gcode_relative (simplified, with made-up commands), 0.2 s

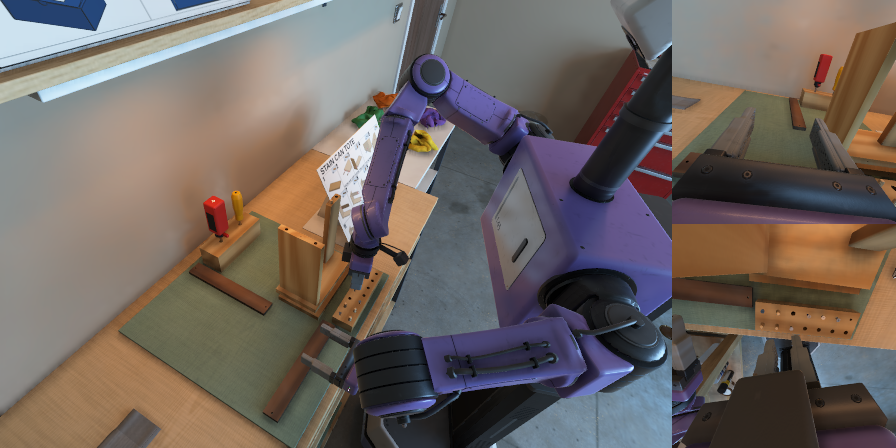R 402 -11 155, 0 0 -100, -2 -100 0, 21. L 467 166 129, 95 -32 0, -32 -95 0, 72. Base. Camera 424 537 874, 6 -71 -70, -98 -17 9

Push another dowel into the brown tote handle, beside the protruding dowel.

T1 G91 G1 X-6.8 Y9.7 Z-37.5
